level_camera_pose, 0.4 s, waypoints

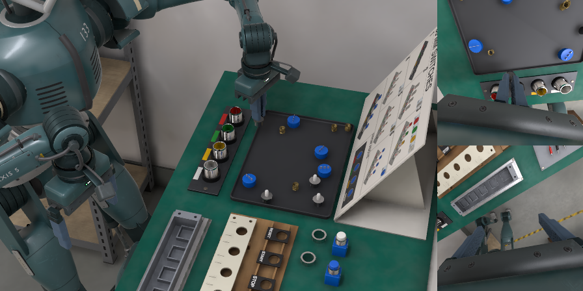R -270 954 839, 0 100 0, -57 0 -82, 110. L 43 1102 1279, 2 100 0, -62 1 -79, 7. Base. Camera 1195, -3 68 73, 100 4 0
R433739460500600500443500418110 L511776570502600500438501421007 B500500500

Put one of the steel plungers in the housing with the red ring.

L499776585501600500438500421007
